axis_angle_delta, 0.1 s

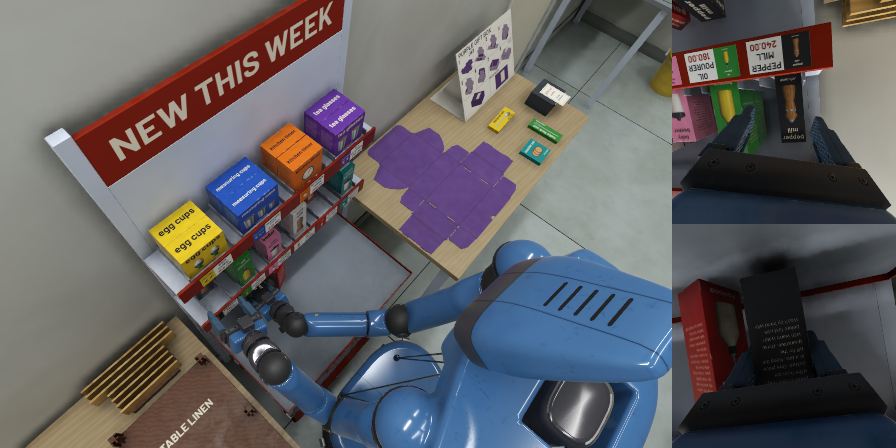R 651 136 775, 90 -4 -44, 4 100 0, 60. L 577 273 1049, 94 -11 -31, 20 94 28, 79. Base. Camera 191 387 2160, 28 -40 -87, -74 -67 7

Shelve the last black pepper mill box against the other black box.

right position: -3.5 -1.1 0.0; rotation: 0.00 0.00 1.00 9.0; gripper: 5.7
left position: 0.0 0.0 0.0
base: 0.0 0.0 0.0
